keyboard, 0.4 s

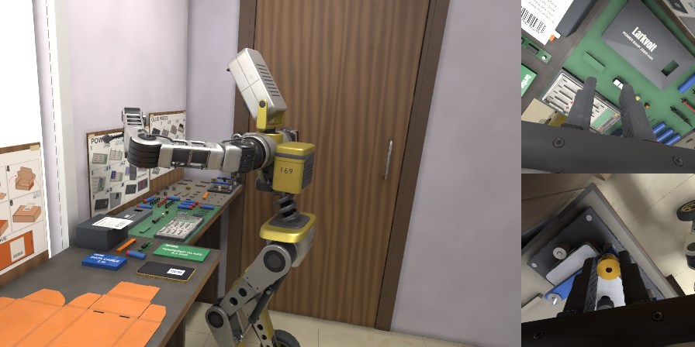R -108 446 1846, 0 100 0, 81 0 -59, 24. L -433 313 1176, 0 100 0, -30 0 96, 27. Base. Camera 515, 2 23 97, 100 -7 0

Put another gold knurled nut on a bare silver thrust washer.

R> a3 f1 q47 x10
